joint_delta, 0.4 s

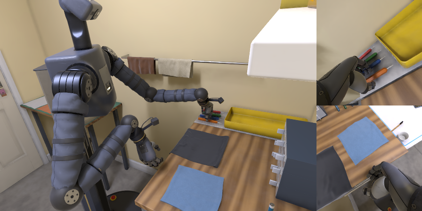R joints -7 38 -40 142 4 -95 151, 329 -138 190, 40 60 -70, 14 -79 -60, 30, tips 14 24 124, 21 69 125, 4 70 125, -13 70 122, -28 71 109. L joints 40 6 -33 68 -12 -96 82, 635 194 165, -1 0 -100, -51 -86 0, 28, tips 15 -25 125, 21 -68 125, 4 -69 125, -13 -69 122, -28 -71 109. Torso joints 830. Base. Camera 363 -815 768, -3 90 -44, 100 -1 -8

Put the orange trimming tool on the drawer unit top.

R500500500500500500500501t500501500i500500500m500500500r500500500l500500500 L496495498478496522509500t500500500i500501500m500500500r500500500l500499500 B500500500
